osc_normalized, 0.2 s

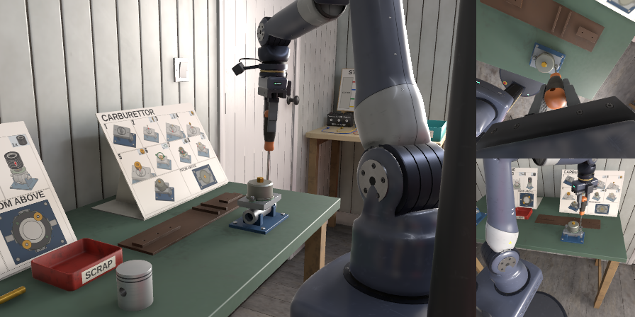R 461 -199 240, 3 2 -100, 75 -66 1, 31. Base. Camera -159 664 382, 63 -75 -21, -77 -64 0

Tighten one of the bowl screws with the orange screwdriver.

[0.001, 0.010, 0.000, 0.002, 0.005, -0.689, 0.60, 0.000, 0.000, 0.000]
